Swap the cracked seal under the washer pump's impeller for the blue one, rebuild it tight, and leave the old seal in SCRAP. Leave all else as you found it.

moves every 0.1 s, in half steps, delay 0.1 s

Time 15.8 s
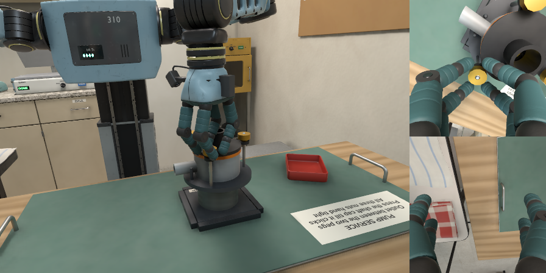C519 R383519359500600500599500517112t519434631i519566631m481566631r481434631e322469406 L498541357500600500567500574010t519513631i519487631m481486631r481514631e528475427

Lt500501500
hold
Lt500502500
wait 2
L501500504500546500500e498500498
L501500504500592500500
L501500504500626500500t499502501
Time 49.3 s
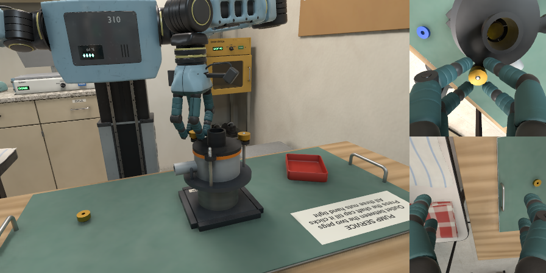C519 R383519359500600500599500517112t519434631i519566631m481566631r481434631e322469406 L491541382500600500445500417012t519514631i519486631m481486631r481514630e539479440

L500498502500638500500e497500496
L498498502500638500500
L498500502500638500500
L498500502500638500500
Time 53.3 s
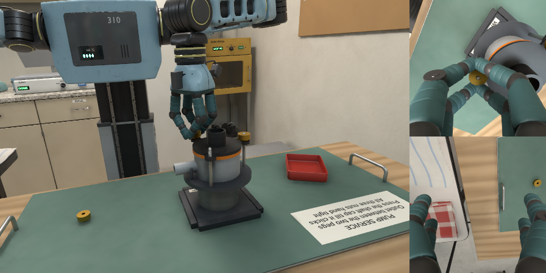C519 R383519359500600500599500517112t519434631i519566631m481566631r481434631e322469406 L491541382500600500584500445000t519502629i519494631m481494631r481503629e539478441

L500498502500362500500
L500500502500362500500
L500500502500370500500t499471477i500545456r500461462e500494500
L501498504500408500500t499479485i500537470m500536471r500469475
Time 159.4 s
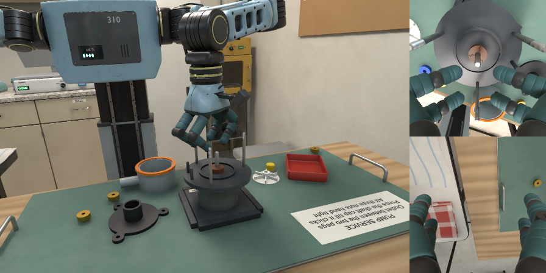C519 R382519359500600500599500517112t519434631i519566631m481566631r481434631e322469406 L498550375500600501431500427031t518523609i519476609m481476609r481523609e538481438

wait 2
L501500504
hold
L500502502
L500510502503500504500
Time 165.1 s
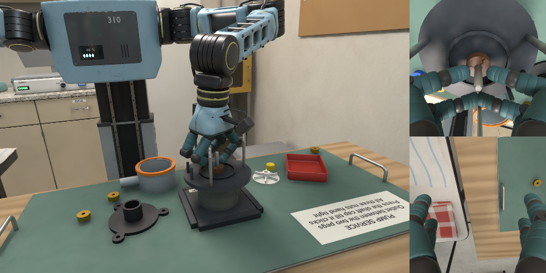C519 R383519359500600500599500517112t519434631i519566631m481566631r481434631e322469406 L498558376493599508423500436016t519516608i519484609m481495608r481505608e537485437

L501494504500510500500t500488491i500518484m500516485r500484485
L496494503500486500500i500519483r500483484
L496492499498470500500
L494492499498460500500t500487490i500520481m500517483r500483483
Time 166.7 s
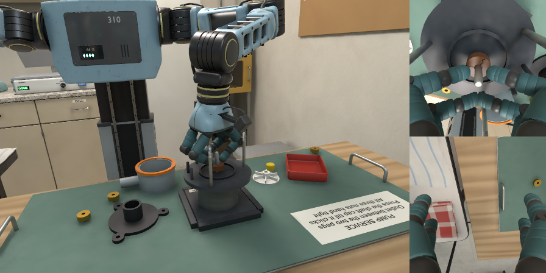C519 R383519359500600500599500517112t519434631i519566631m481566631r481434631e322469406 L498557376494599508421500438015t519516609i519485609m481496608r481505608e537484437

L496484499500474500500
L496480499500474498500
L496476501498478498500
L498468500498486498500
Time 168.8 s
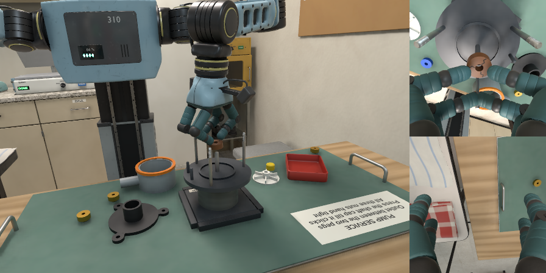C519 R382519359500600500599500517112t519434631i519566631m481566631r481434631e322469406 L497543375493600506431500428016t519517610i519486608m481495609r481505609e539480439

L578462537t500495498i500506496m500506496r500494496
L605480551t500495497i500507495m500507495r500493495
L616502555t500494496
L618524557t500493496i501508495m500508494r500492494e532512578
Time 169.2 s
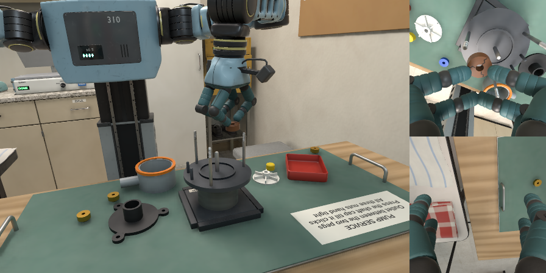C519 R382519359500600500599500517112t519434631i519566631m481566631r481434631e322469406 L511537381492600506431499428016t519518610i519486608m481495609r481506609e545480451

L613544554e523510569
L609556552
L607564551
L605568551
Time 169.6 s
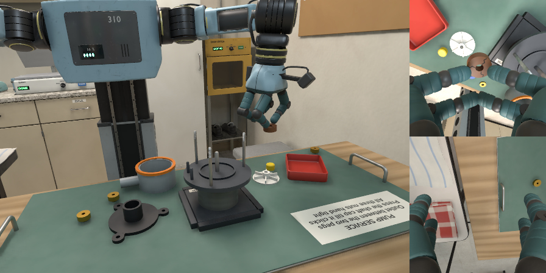C519 R383519359500600500599500517112t519434631i519566631m481566631r481434631e322469406 L531545391492599506431499428016t519517610i519485608m481495609r481506609e549482464

L602570549
L596568548
L587562544
L574554537
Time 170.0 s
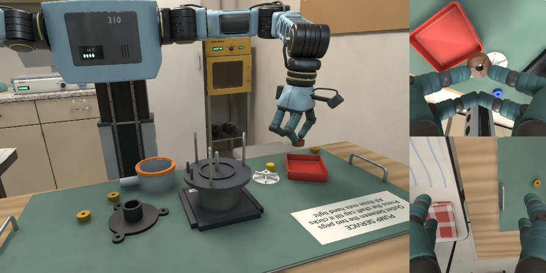C519 R383519359500600500599500517112t519434631i519566631m481566631r481434631e322469406 L549558399492599507431499428016t519517610i519485608m481495609r481506609e550485470

L557544528t500493495i501507495
L535538519
L516526510
L505514505t500496497i501505497m500505496r500494496
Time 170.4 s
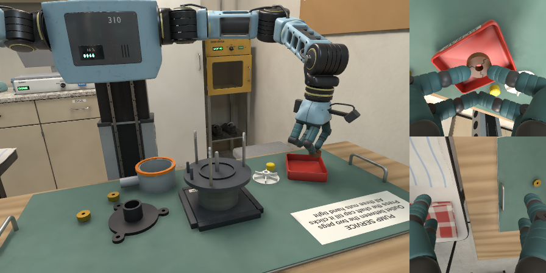C519 R383519359500600500599500517112t519434631i519566631m481566631r481434631e322469406 L559566403492599507431500428016t519517609i519485608m481495609r481506609e550487471

L498504502t500497498i501504498m500503497r500496497
Li501504498
Li501504498
Li501504498
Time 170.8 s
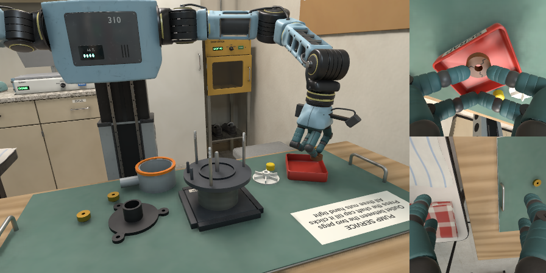C519 R383519359500600500599500517112t519434631i519566631m481566631r481434631e322469406 L559567404493599507431500428016t519517609i519484608m481494609r481506609e550487471

hold
hold
L498496500
hold
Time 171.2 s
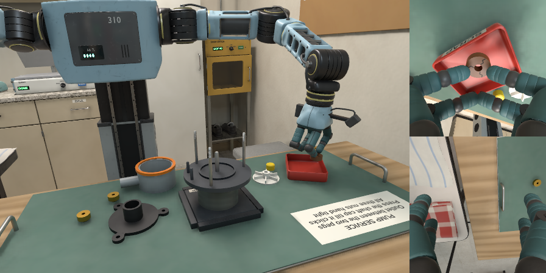C519 R383519359500600500599500517112t519434631i519566631m481566631r481434631e322469406 L559567404493600507431500428016t519516609i519484609m481494609r481506609e550487471

hold
hold
L496516501
L496534503
L498542502
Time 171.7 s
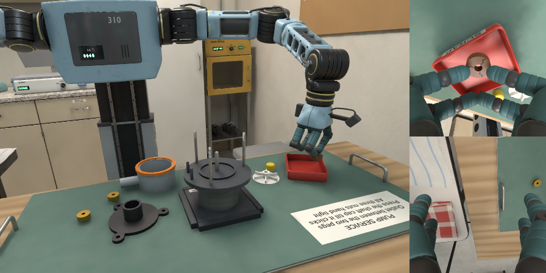C519 R383519359500600500599500517112t519434631i519566631m481566631r481434631e322469406 L559568403493600507431500428016t519516609i519484609m481494609r481506609e550487470

L498534502
L498524502
L498518500
L498512502
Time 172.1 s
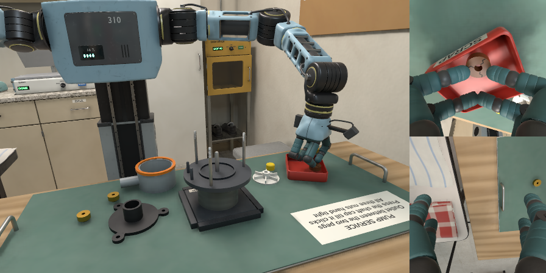C519 R383519359500600500599500517112t519434631i519566631m481566631r481434631e322469406 L559575403493599507431500428016t519516609i519484609m481494609r481506609e550489469

L498508502t500498499i501503498m500503498r500497498
L498504502t500499499i500501499m500501499r500499499
Lt500501500i500499500m500499500r500501500
Lt500504500i500497500m500497500r500503500
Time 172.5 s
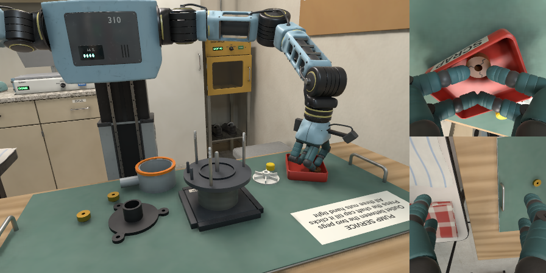C519 R383519359500600500599500517112t519434631i519566631m481566631r481434631e322469406 L559576403493600507431500428016t519516609i519484609m481494609r481506609e550489468

Lt500506500i500494500m500495500r500505500
Lt500506501i500492501m500486500r500515500
Lt500502501m500487500
Lr500510499
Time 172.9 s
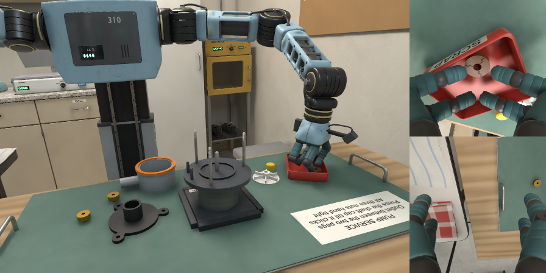C519 R383519359500600500599500517112t519434631i519566631m481566631r481434631e322469406 L559576404493600507431500428028t519522609i519478609m481485609r481515610e550489468

hold
hold
hold
hold
L492480501497500496500t500502499m500498500r500502500
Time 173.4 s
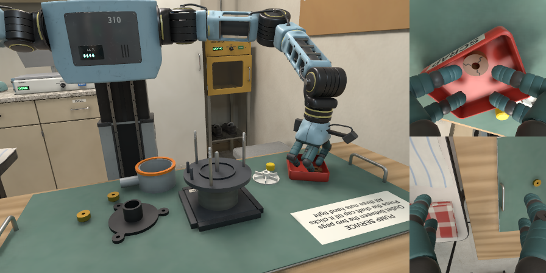C519 R383519359500600500599500517112t519434631i519566631m481566631r481434631e322469406 L559576404493600507431500428030t519522610i519476609m481478609r481522609e550489468

L482462505495500495500i500501500
L451458509493500493500
L416468517493500493500
L388480521493500493500
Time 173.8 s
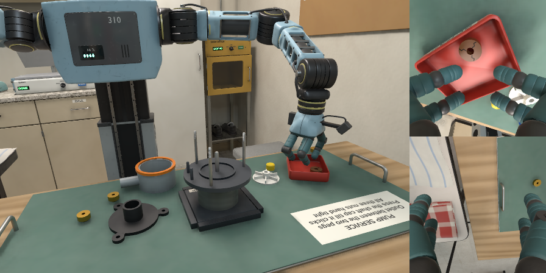C519 R383519359500600500599500517112t519434631i519566631m481566631r481434631e322469406 L552571405497600503431500428031t519524609i519477609m481477609r481524609e550487474

L374486523493500493500
L368490524
L368490524
L370492524
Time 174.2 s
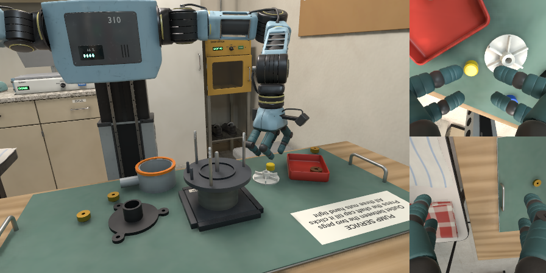C519 R383519359500600500599500517112t519434631i519566631m481566631r481434631e322469406 L530569408501600500431500428031t519524609i519477609m481476609r481524609e550487478

L378492522e501498467
L392496520
L412500517
L441514513
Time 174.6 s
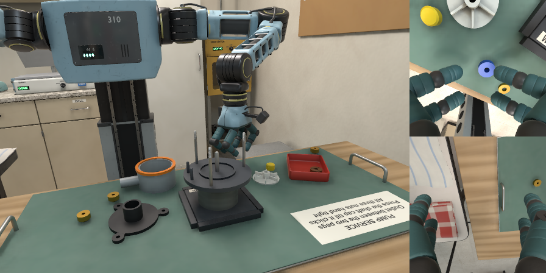C519 R383519359500600500599500517112t519434631i519566631m481566631r481434631e322469406 L511568411501600500431500428031t519524609i519477609m481476609r481524609e550487472

L471522508
L488520504
hold
L498502502
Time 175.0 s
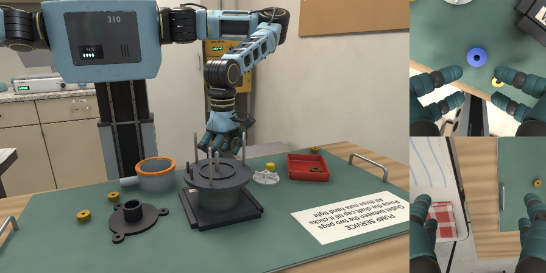C519 R383519359500600500599500517112t519434631i519566631m481566631r481434631e322469406 L507571412500600500431500428031t519524609i519477609m481476609r481524609e550488469

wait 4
L500500502
hold
hold
L502514502
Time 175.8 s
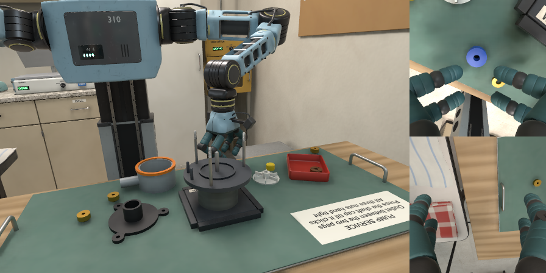C519 R383519359500600500599500517112t519434631i519566631m481566631r481434631e322469406 L507571412500600500431500428031t519524609i519477609m481476609r481524609e550488470

L502528502
L502532502
L502528502
L500520502
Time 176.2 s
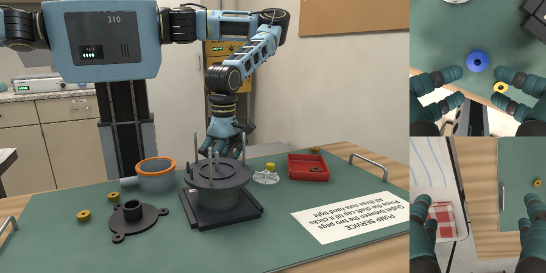C519 R383519359500600500599500517112t519434631i519566631m481566631r481434631e322469406 L508575412500600500431500428031t519524609i519477609m481476609r481524609e550489468

L500514502
L500508502
L500506502
L498504502
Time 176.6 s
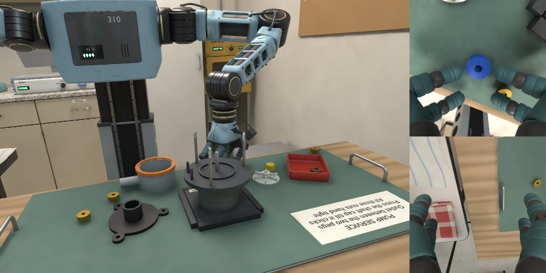C519 R383519359500600500599500517112t519434631i519566631m481566631r481434631e322469406 L508578412500600500431500428031t519524609i519477609m481476609r481524609e549490467

hold
hold
Lt500495500i500505499m500505499r500495500
hold
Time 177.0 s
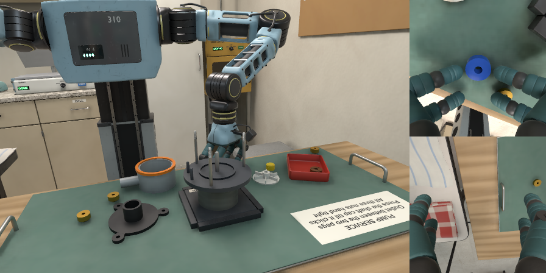C519 R383519359500600500599500517112t519434631i519566631m481566631r481434631e322469406 L508579412500600500431500428029t519523609i519477609m481477609r481523609e549490467

Li500505500m500505500r500495500
Lt500495500i500505500m500505500r500495500
Li500505500m500505500r500495500
Lt500501500i500500501m500505500r500495500
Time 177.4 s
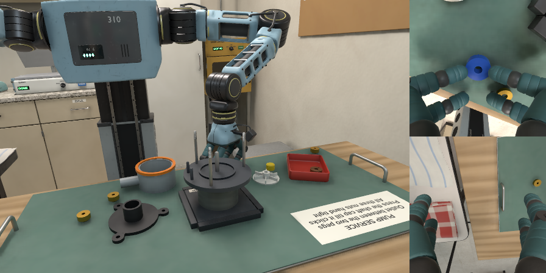C519 R383519359500600500599500517112t519434631i519566631m481566631r481434631e322469406 L508579412500600500431500428018t519517609i519483609m481483609r481517609e549490467

Lt500502500i500499500m500505500r500495500
Lm500505500r500495500
Lm500505500r500495500
Lm500505500r500495500
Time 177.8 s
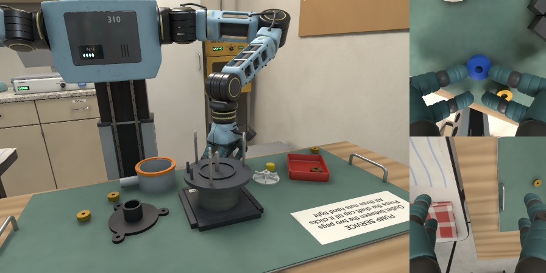C519 R383519359500600500599500517112t519434631i519566631m481566631r481434631e322469406 L508579412500600500431500428020t519519609i519482609m481489609r481511609e549490467

Lm500505500r500495500
Lm500505500r500495500
Li500501499m500500499r500499499
Lt500497499i500505498m500502498r500498498
Lm500502497r500498497
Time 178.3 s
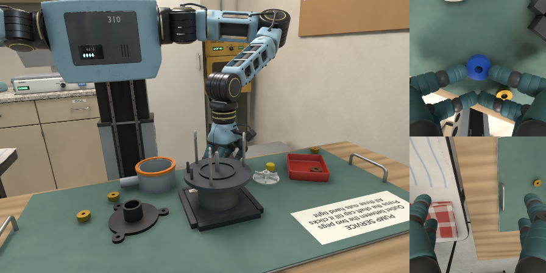C519 R383519359500600500599500517112t519434631i519566631m481566631r481434631e322469406 L508579412500600500431500428020t519519609i519482609m481493609r481507609e549490467

L500494502m500503498r500497498
L500490502t500498499i500504498m500504498r500497498
L500484500t500497499m500504498r500496498
L498480500i500505497m500505497r500496497
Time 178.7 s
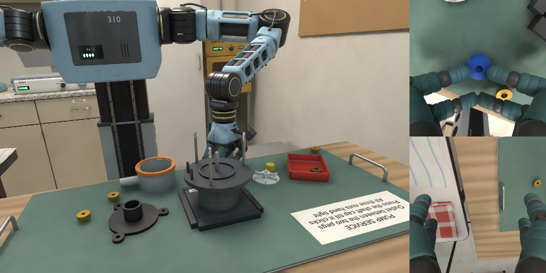C519 R383519359500600500599500517112t519434631i519566631m481566631r481434631e322469406 L508578412500600500431500428016t519517608i519485608m481494608r481506608e549490468

L498484502t500496498i500506497r500495497
Lm500506496r500494496
Lt500495497i500507496
Lm500506496r500494496
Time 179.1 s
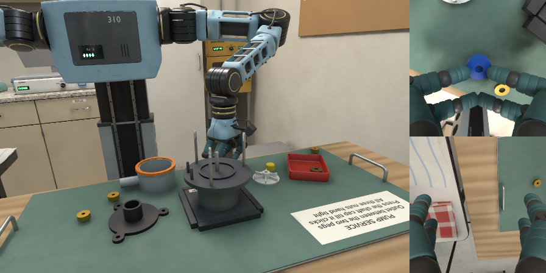C519 R383519359500600500599500517112t519434631i519566631m481566631r481434631e322469406 L508575412500600500431500428016t519517608i519485608m481494608r481506608e550489469

hold
L500496502
L500482500
L498464500
L497434494
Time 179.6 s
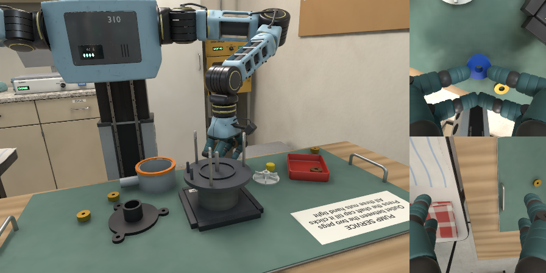C519 R383519359500600500599500517112t519434631i519566631m481566631r481434631e322469406 L508573412500600500431500428016t519517608i519485608m481495608r481506608e550489470

L494410487
L493388479
L492378471
Re504500497 L487378455e496468462
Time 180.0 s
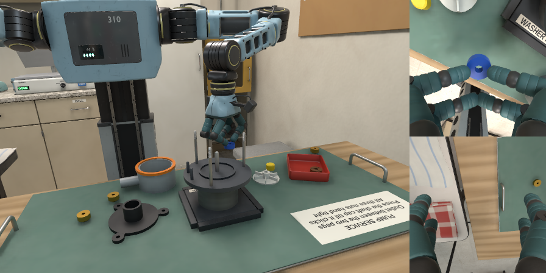C519 R383519359500600500599500517112t519434631i519566631m481566631r481434631e322469406 L507555409500600500431500428016t519517608i519485608m481495608r481506608e550486471

L480388434
L474414409
L467442390
L466472380
